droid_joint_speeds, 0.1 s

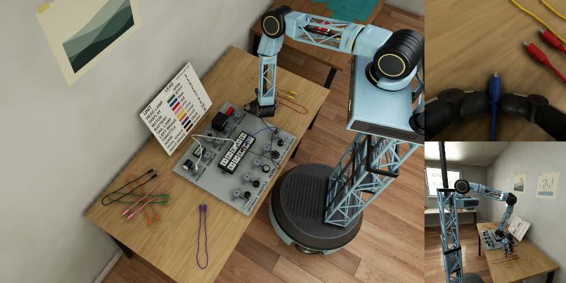R joints 25 98 13 98 45 -65 82, 540 -250 9, 22 -67 -71, -89 -44 13, 12, tips 0 -19 158, 30 122 160, 0 16 160, -30 123 158. Torso joints 940. Base. Camera 468 1057 1657, 13 -51 -85, -97 -26 0

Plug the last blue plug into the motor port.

[0.00, 0.00, 0.00, 0.00, 0.00, 0.00, 0.00, 0.97, 0.000, 0.010, -0.008, 0.000, 0.000, 0.000, 0.000, -0.014, 0.000, 0.000, 0.000, 0.000, 0.000, 0.000, 0.000, 0.00]
